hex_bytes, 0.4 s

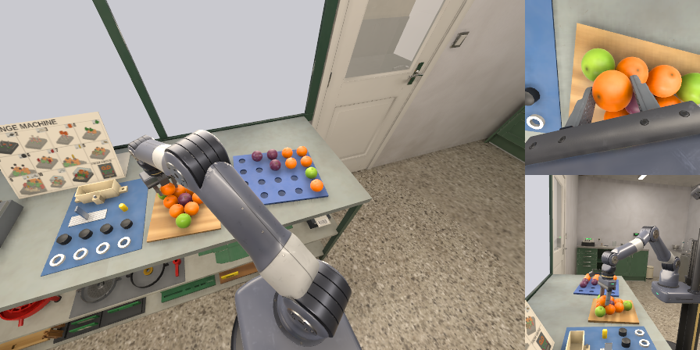R -381 621 475, -6 100 7, 75 0 66, 53. Base. Camera 703, 0 75 66, 100 0 0

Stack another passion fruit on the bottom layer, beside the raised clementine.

8017FE80980080080065A800800800
